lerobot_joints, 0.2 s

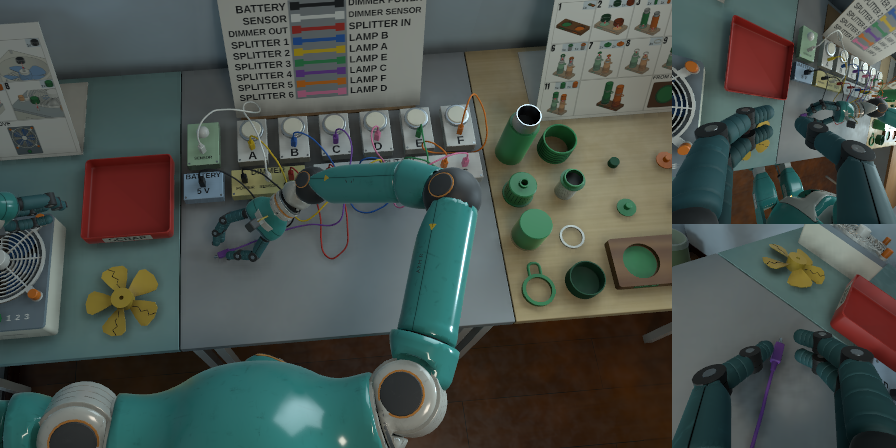R joints 114 49 -109 96 -7 32 142, 444 64 37, -26 79 -55, 78 51 36, 21, tips 0 -20 145, 12 18 146, -12 19 147. L joints 144 117 -100 117 -58 70 -51, 448 326 270, 35 -44 -83, 9 -86 50, 21, tips 0 20 146, 12 -18 147, -12 -19 147. Torso joints 391. Base. Camera -19 -120 1270, 37 -3 -93, -8 -100 0
{"right_j1.pos": 113.7, "right_j2.pos": 49.2, "right_j3.pos": -108.8, "right_j4.pos": 95.8, "right_j5.pos": -7.4, "right_j6.pos": 32.5, "right_j7.pos": 142.3, "right_grip.pos": 16, "right_thumb_x.pos": 0.0, "right_thumb_y.pos": -19.6, "right_thumb_z.pos": 145.2, "right_index_x.pos": 11.5, "right_index_y.pos": 18.0, "right_index_z.pos": 146.4, "right_middle_x.pos": -11.5, "right_middle_y.pos": 18.7, "right_middle_z.pos": 146.8, "left_j1.pos": 143.9, "left_j2.pos": 117.5, "left_j3.pos": -100.0, "left_j4.pos": 117.4, "left_j5.pos": -58.1, "left_j6.pos": 70.1, "left_j7.pos": -50.9, "left_grip.pos": 17, "left_thumb_x.pos": 0.0, "left_thumb_y.pos": 19.9, "left_thumb_z.pos": 145.6, "left_index_x.pos": 11.5, "left_index_y.pos": -18.2, "left_index_z.pos": 146.6, "left_middle_x.pos": -11.5, "left_middle_y.pos": -19.0, "left_middle_z.pos": 146.5, "t1.pos": 391.3, "forward.pos": 0.0, "left.pos": 0.0, "turn_left.pos": 0.0}

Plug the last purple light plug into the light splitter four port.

{"right_j1.pos": 113.7, "right_j2.pos": 49.3, "right_j3.pos": -108.8, "right_j4.pos": 95.9, "right_j5.pos": -7.4, "right_j6.pos": 32.4, "right_j7.pos": 142.3, "right_grip.pos": 17, "right_thumb_x.pos": 0.0, "right_thumb_y.pos": -18.9, "right_thumb_z.pos": 145.3, "right_index_x.pos": 11.5, "right_index_y.pos": 17.4, "right_index_z.pos": 145.8, "right_middle_x.pos": -11.5, "right_middle_y.pos": 19.0, "right_middle_z.pos": 146.7, "left_j1.pos": 143.9, "left_j2.pos": 120.1, "left_j3.pos": -99.5, "left_j4.pos": 114.0, "left_j5.pos": -55.3, "left_j6.pos": 74.2, "left_j7.pos": -67.0, "left_grip.pos": 17, "left_thumb_x.pos": 0.0, "left_thumb_y.pos": 20.5, "left_thumb_z.pos": 145.4, "left_index_x.pos": 11.5, "left_index_y.pos": -18.1, "left_index_z.pos": 146.5, "left_middle_x.pos": -11.5, "left_middle_y.pos": -19.3, "left_middle_z.pos": 146.2, "t1.pos": 391.3, "forward.pos": 0.0, "left.pos": -0.1, "turn_left.pos": 0.0}
